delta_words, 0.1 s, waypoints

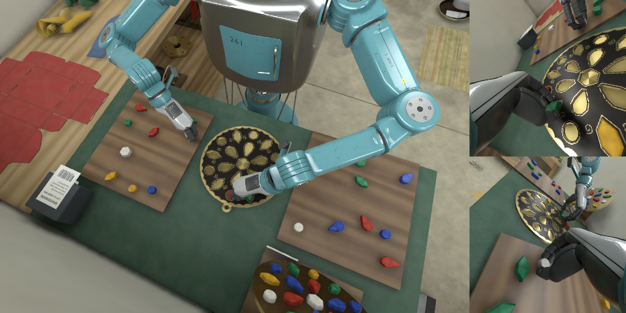R -203 705 395, 0 100 0, 66 0 -75, 20, tips 15 28 124, 21 63 126, 4 63 126. L -13 710 189, 0 100 0, 99 0 11, 21, tips 16 -28 124, 21 -64 125, 4 -63 125. Base. Camera 732, -7 92 39, 100 7 0

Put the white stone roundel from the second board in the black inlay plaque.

R away 1 tipaway 1 close 15t500501500i500496500m501499500 L right 1 ccw 1 open 14t499508500i500492500m500490500 B500500500
